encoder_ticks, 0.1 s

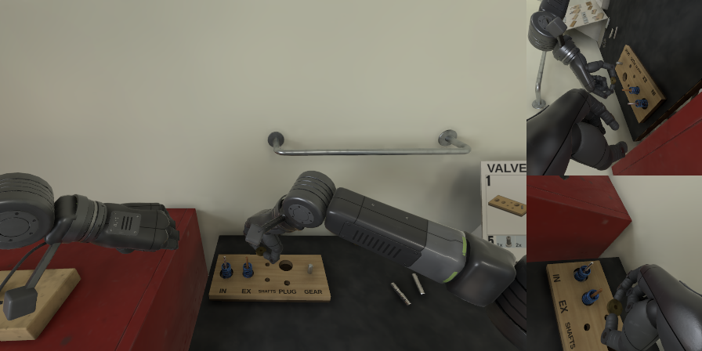R joints 92 14 -78 86 69 -65 22, 550 83 87, 0 0 -100, 64 77 0, 9, tips 17 30 106, 18 64 107, 6 44 64, -10 43 57, -22 41 52. L joints 92 79 -68 125 93 -55 -43, 470 264 167, 56 12 -82, -21 98 0, 9, tips 15 -30 124, 15 -64 126, 7 -44 74, -10 -40 66, -21 -39 60. Torso joints 193. Base. Head 9 20. Camera 164 16 503, 87 14 -48, 15 -99 -2
3095,2205,1163,3022,2836,1305,2302,9,17,30,106,18,64,107,6,44,64,-10,43,57,-22,41,52,3098,2950,1272,3468,3104,1425,1562,9,15,-30,124,15,-64,126,7,-44,74,-10,-40,66,-21,-39,60,193,0,0,2048,2145,2277

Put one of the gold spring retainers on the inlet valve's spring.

3094,2157,1171,2964,2871,1316,2222,5,18,32,105,19,60,106,6,45,65,-10,43,57,-21,41,52,3098,2949,1272,3468,3104,1425,1562,9,15,-30,124,15,-65,125,7,-43,74,-10,-40,66,-21,-39,60,193,0,0,2048,2145,2277
